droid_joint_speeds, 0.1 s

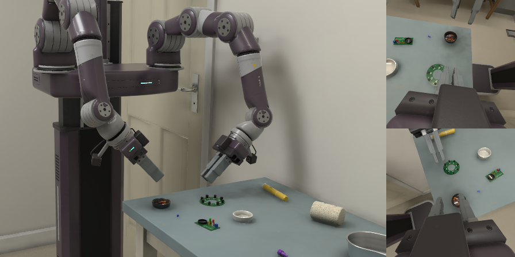R joints 2 28 78 51 78 43 -147, 453 -55 88, 17 65 -74, 97 -24 1, 40. L joints 10 72 8 82 -117 -51 21, 473 103 63, -4 -71 -70, -100 7 -1, 12. Torso joints 806. Camera 1624 -692 493, -82 53 -21, 53 85 4

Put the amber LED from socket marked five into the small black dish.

[0.11, -0.22, 0.10, 0.17, -0.05, 0.03, -0.07, 0.58, 0.18, -0.39, 0.06, 0.37, -0.12, -0.02, -0.08, 0.58, 0.000]
